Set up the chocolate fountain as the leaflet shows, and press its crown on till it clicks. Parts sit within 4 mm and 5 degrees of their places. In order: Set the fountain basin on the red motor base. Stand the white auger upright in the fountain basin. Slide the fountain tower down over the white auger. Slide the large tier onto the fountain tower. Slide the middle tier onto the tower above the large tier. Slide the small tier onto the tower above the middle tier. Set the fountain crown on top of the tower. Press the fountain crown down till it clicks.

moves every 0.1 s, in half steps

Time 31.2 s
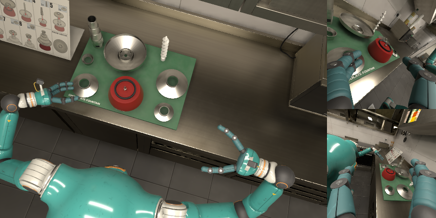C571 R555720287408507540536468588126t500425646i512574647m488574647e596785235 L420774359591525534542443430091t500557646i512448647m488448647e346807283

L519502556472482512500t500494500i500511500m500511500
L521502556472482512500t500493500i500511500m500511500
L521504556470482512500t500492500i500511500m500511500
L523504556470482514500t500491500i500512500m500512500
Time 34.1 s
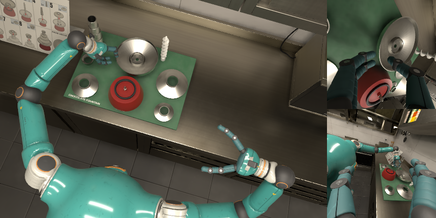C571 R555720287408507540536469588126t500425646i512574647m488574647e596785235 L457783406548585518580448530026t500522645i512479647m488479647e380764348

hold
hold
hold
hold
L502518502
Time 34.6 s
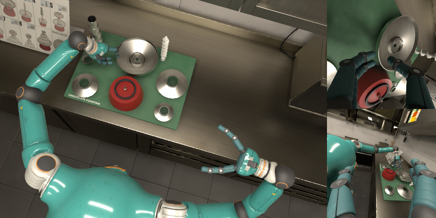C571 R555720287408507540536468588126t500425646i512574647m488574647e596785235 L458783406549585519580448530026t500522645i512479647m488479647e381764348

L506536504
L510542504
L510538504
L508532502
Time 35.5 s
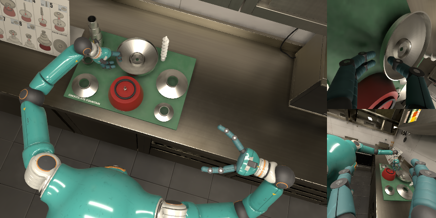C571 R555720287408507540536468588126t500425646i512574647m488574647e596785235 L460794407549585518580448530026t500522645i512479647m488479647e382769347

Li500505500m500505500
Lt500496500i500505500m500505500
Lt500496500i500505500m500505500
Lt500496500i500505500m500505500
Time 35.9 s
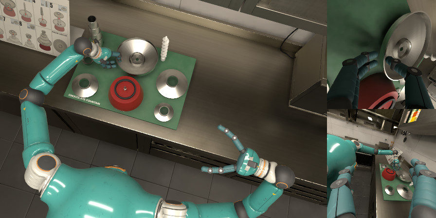C571 R555720287408507540536468588126t500425646i512574647m488574647e596785235 L460794407548585518580448530015t500517645i512485647m488485647e382769347

Lt500496500i500505500m500505500
Lt500496500i500505500m500505500
Lt500496500i500505500m500505500
Lt500496500i500505500m500505500
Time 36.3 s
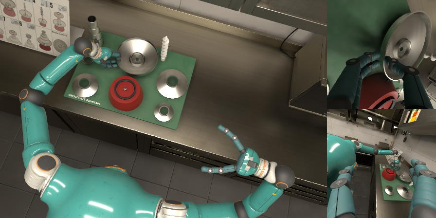C571 R555720287408507540536468588126t500425646i512574647m488574647e596785235 L460794407549585518580448530005t500513645i512490647m488490647e382769347

Lt500496500i500505500m500505500
Lt500499500i500501500m500501500
Lt500487494i500510495m500510495
Lt500474485i500520489m500520489
Lt500466476i500526484m500526484
Lt500468477
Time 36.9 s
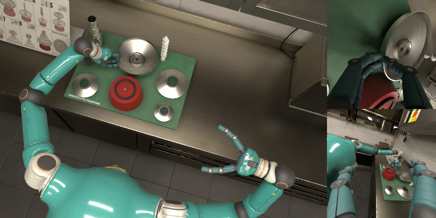C571 R555720287408507540536469588126t500425646i512574647m488574647e596785235 L460794407548586518580448530000t500509645i512494645m488495645e382769347

L500498500500500500500t500468478i500525486
Li500525486
hold
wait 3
L500496500
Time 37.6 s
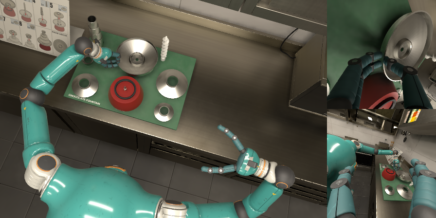C571 R555720287408507540536468588126t500425646i512574647m488574647e596785235 L460795407547586518581449531000t500509644i512494645m488495645e382769347

hold
L500496500
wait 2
L500482500
L500464498
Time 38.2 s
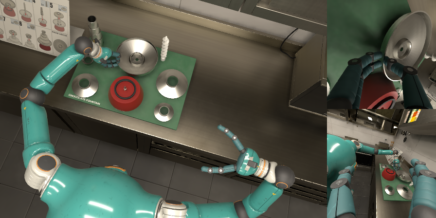C571 R555720287408507540536469588126t500425646i512574647m488574647e596785235 L460793407547586518581449531000t500509644i512494645m488495645e383768348

L496450494502504498500
L494442490502508498500
L494446488500508496500
L496462490500506496500
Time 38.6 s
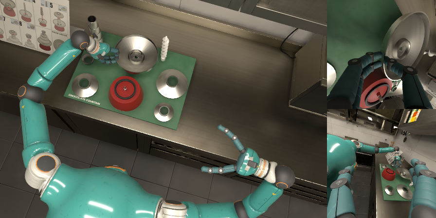C571 R555720287408507540536468588126t500425646i512574647m488574647e596785235 L459782405549586516582449527000t500509644i512494645m488495645e383763349

L498480494
hold
hold
hold
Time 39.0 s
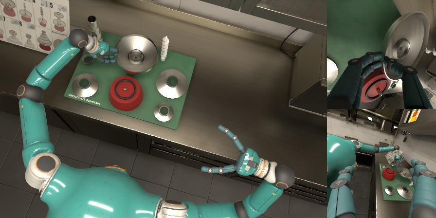C571 R555720287408507540536469588126t500425646i512574647m488574647e596785235 L459780404549586515582449526000t500509644i512494645m488495645e383762349

hold
hold
L500500498
hold
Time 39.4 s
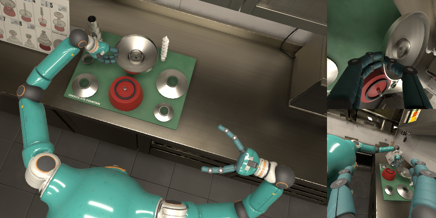C571 R555720287408507540536469588126t500425646i512574647m488574647e596785235 L459780404549586515582449526000t500509644i512494645m488495645e383762349

hold
hold
L496480492502502496500
L492460482502506496500
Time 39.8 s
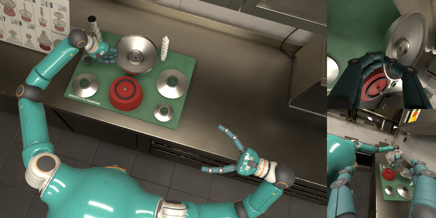C571 R555720287408507540536469588126t500425646i512574647m488574647e596785235 L459777403549586515582448525000t500509644i512494645m488495645e382762349

L486440468500510498500t500467477m500524487
L483432454500512496500
L479438436500514496500
L473454422500516496500e460492483
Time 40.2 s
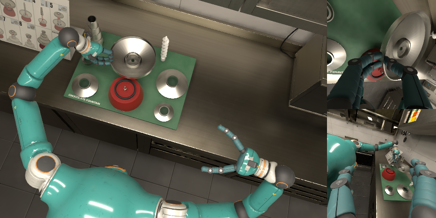C571 R555720287408506540536468588126t500425646i512574647m488574647e596785235 L455764391551585510584448516000t500509644i512494645m488495645e377756347

L469472410500516496500e452504477
L471486410500514494500
L475500422500512496500
L479508438500512496500
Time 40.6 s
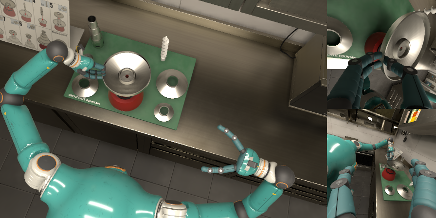C571 R555720287408506540536468588126t500425646i512574647m488574647e596785235 L449762372553585506584447507000t500509644i512494645m488495645e366757342

L487518458498508496500
L492522476498506496500
L496514490
L500504498
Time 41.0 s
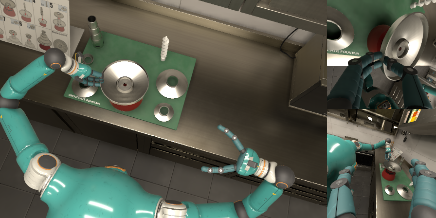C571 R555720287408507540536469588126t500425646i512574647m488574647e596785235 L448766367554584503584446504000t500509644i512494645m488495645e362760338

hold
hold
hold
L496508500
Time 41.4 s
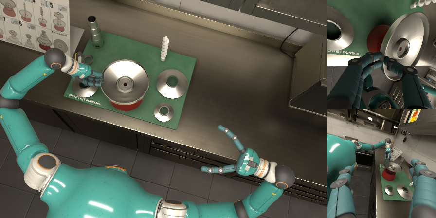C571 R555720287408507540536468588126t500425646i512574647m488574647e596785235 L448767367554584503584446504000t500509644i512494645m488495645e362760338

L494520498498500496500
L494526498
L498524500
L500514500
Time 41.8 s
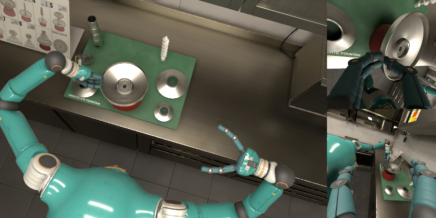C571 R555720287408507540536469588126t500425646i512574647m488574647e596785235 L447772367554584502584446505000t500509644i512494645m488495645e360762336

hold
hold
hold
hold
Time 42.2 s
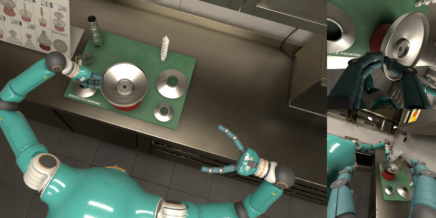C571 R555720287408507540536469588126t500425646i512574647m488574647e596785235 L447772367554584502584446505000t500509644i512494645m488495645e359763336

L500508500
L500516498
L500520498t500467476i500524487
L500516500
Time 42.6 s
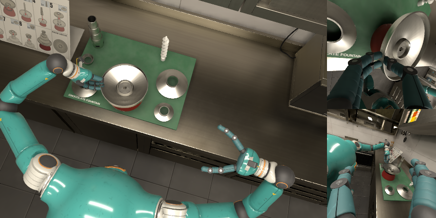C571 R555720287408507540536469588126t500425646i512574647m488574647e596785235 L447776367554584502584446505000t500509644i512494645m488495645e359764335

L500510500
hold
hold
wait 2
L500500500500500500500t500482490i500513494m500512494
